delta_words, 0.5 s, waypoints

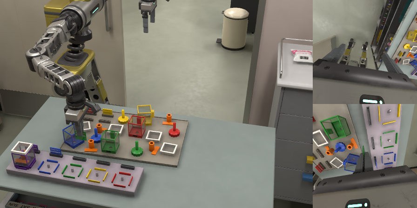R -288 988 1279, 0 100 1, -23 1 -97, 2. L -35 817 1877, 0 100 0, -25 0 -97, 110. Base. Camera 1123, 0 56 83, 100 0 0

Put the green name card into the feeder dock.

R left 7 down 32 near 34 cw 1 open 1 L right 0 B500500500
